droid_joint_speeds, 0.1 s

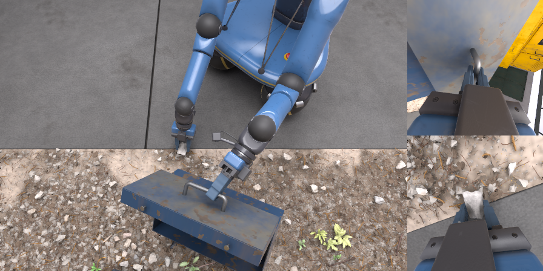R joints -24 35 29 4 -46 -12, 605 34 20, 26 18 -95, 56 -83 0, 38. L joints 15 31 90 12 -56 76, 778 366 431, 91 7 -40, 41 -2 91, 12. Torso joints 16. Camera 1003 543 1267, -35 -34 -87, -70 71 1

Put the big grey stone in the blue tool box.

[0.01, -0.09, 0.26, 0.01, -0.20, 0.00, 0.70, 0.00, 0.00, 0.00, 0.00, 0.00, 0.00, 1.00, 0.000]
